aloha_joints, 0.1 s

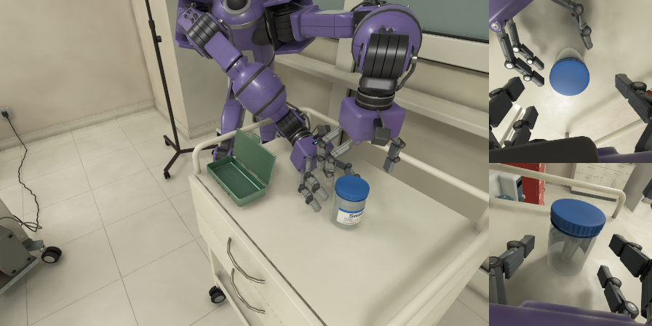R joints 139 5 -126 70 11 -43 -46, 726 365 781, 77 55 -32, 58 -81 0, 106. L joints 123 72 -81 56 98 -92 -152, 748 384 864, -1 0 -100, -29 96 0, 128. Torso joints 252. Camera 1271 258 1259, -79 -18 -59, -20 98 -4
[2.138, 1.260, -1.408, 0.970, 1.717, -1.605, -2.653, 1.00, 2.425, 0.093, -2.193, 1.213, 0.196, -0.752, -0.809, 0.83, 0.252]

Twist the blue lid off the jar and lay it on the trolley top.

[2.110, 1.260, -1.402, 0.980, 1.715, -1.579, -2.648, 0.69, 2.384, 0.044, -2.198, 1.082, 0.218, -0.690, -0.838, 0.72, 0.252]
